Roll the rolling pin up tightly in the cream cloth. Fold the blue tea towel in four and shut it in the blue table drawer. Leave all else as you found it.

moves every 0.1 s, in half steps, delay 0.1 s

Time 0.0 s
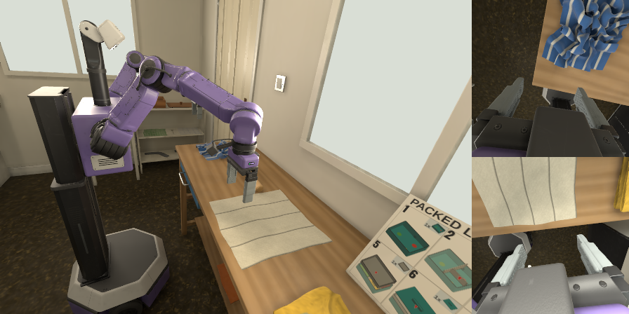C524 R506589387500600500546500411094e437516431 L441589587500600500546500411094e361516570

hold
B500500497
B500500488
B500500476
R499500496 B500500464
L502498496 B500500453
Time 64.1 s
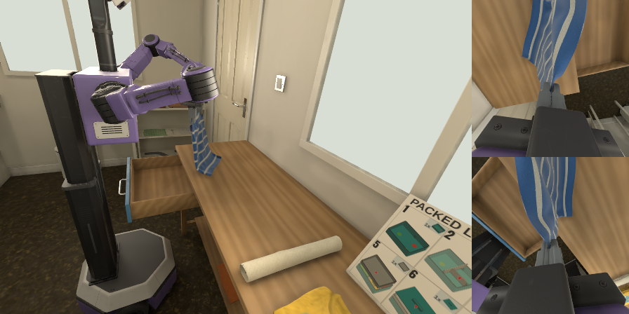C524 R450572500500600501600500500004e472518418 L450572543501600500400501500006e379492582

R498422481499450498500e493480488 L422422470500448503500e421456481
R496422485499450498500 L421422468498448501500e424474494
R497434490499456498500 L430434474500456503500e441490506
R498456494 L453456483500472503500e463500509
R500480497498486501500 L478478492500486503500
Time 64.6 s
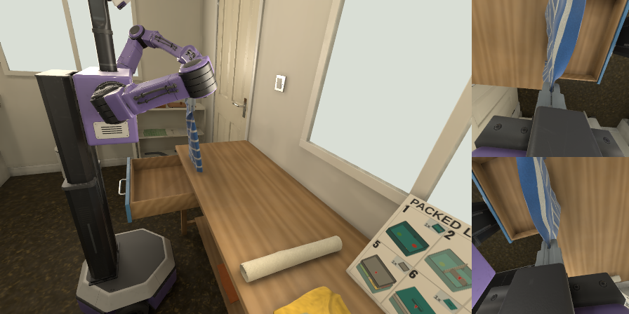C524 R450556496501600501594499534004e470514415 L435556537501600500406501466005e364485580

R502494499
hold
hold
hold
L497500500
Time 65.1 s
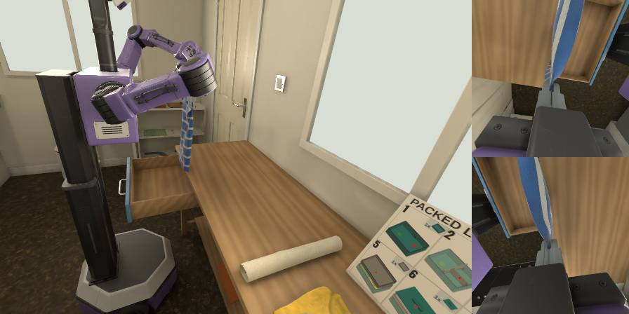C524 R450554495500600500592500540004e470513415 L432554536500600500408500460005e362485580

hold
hold
hold
hold
hold
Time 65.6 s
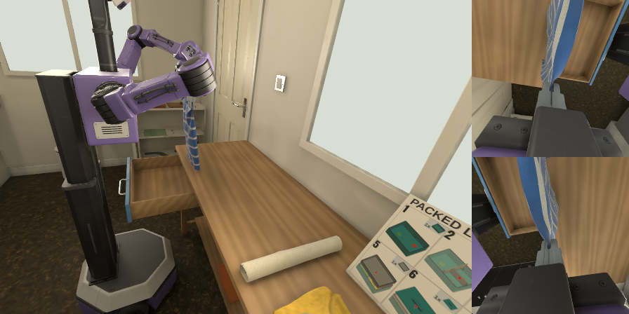C524 R450554495500600500592500540004e470513415 L432554536500600500408500460005e362485580

hold
hold
hold
hold
hold
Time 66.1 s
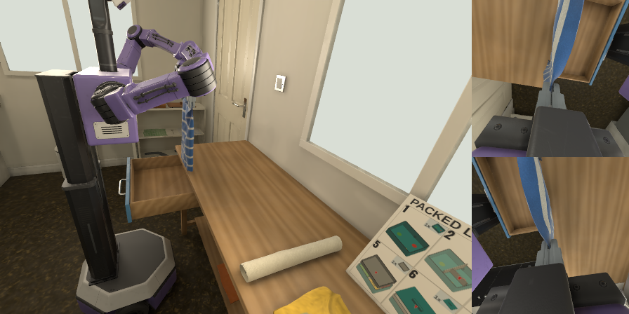C524 R450554495500600500592500540004e470513415 L432554536500600500408500460005e362485580

B498500500
B491500500
B478500500
B465500501
B454500501
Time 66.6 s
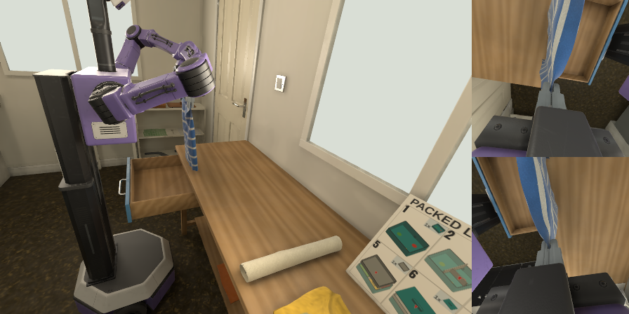C524 R447554494499600500592501540004e466513413 L429554535499600500408499460005e358485578

B446500501
B439500501
B435500501
B435500501
B437500501
